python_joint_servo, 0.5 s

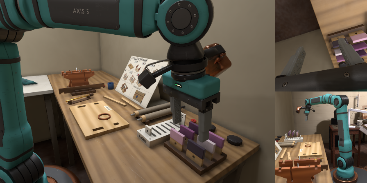R joints 40 2 93 9 78 -52, 576 -390 205, 19 4 -98, -19 98 1, 70. Camera 371 -659 386, 28 91 -31, 96 -29 2
arm.servo_j([0.701, 0.035, 1.629, 0.160, 1.359, -0.914])
arm.gripper.move(0.070)

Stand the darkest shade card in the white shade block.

arm.servo_j([0.558, 0.046, 1.732, 0.230, 1.172, -0.903])
